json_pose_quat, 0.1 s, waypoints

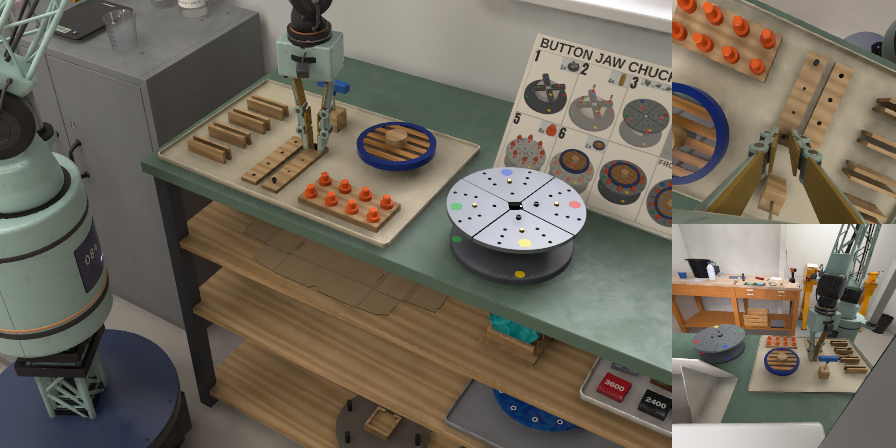R 603 227 45, 0 0 -100, -96 27 0, 20. Base. Camera 779 -1314 1025, -7 78 -62, 100 6 -4
{"arm": {"position": [0.603, 0.227, 0.045], "rotation": [0.001, 0.606, -0.796, -0.001], "gripper": 0.020}, "base": [0.000, 0.000, 0.000]}

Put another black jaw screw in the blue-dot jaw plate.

{"arm": {"position": [0.602, 0.227, 0.046], "gripper": 0.000}}
